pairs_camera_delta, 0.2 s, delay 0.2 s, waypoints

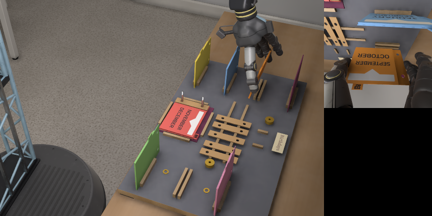R 298 -114 1425, 33 82 47, 40 -57 71, 146, tips 0 -87 176, 30 106 171, 0 83 178, -30 106 171. Camera 1002, -1 -74 -67

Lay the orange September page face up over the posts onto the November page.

position x=-19 y=+32 z=-36 rotation rx=+2.0 ry=-7.8 rz=+12.0 grip=-15 thumb thumb_x=+0 thumb_y=+4 thumb_z=+1 index index_x=+0 index_y=+0 index_z=+0 middle middle_x=+0 middle_y=-6 middle_z=+2 ring ring_x=+0 ring_y=-1 ring_z=+1
